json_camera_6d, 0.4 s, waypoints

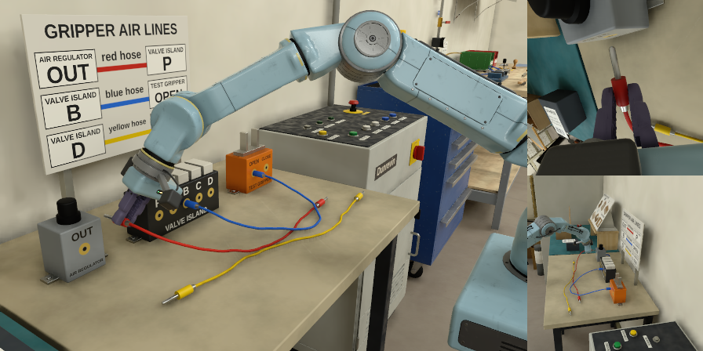R -239 70 773, -54 84 6, 49 25 84, 13. Base. Camera 436, 1 -94 -33
{"arm": {"position": [-0.239, 0.070, 0.773], "rotation": [-0.690, -0.481, 0.541, 0.485, 0.247, 0.839], "gripper": 0.013}, "base": [0.000, 0.000, 0.000]}

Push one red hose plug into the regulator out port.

{"arm": {"position": [-0.251, 0.104, 0.764], "rotation": [-0.682, -0.491, 0.542, 0.491, 0.241, 0.837], "gripper": 0.001}, "base": [0.000, 0.000, 0.000]}
